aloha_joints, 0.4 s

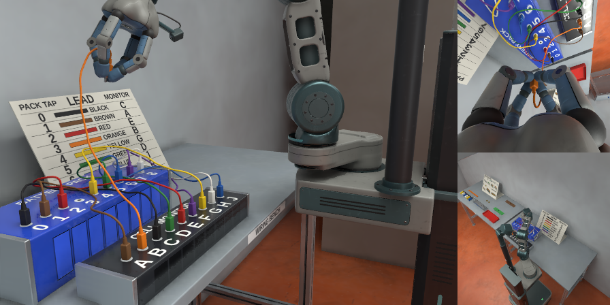R joints -67 41 3 85 -40 63 -38, 446 446 335, 22 44 -87, -29 88 37, 6, tips 0 -13 155, 13 0 155, 0 12 156, -11 0 156. Torso joints 594. Base. Camera -119 1043 360, 45 -87 -23, -89 -46 -1
[-1.164, 0.715, 0.046, 1.482, -0.702, 1.095, -0.657, 0.04, 0.000, -0.013, 0.155, 0.013, 0.000, 0.155, 0.000, 0.012, 0.156, -0.011, 0.000, 0.156, 0.594, 0.000, 0.000, 0.000]

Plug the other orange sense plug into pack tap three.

[-1.395, 0.673, 0.199, 1.427, -0.174, 1.050, -0.614, 0.00, 0.001, 0.005, 0.145, -0.016, -0.003, 0.133, 0.003, -0.016, 0.136, 0.014, -0.003, 0.138, 0.594, 0.000, 0.000, 0.000]
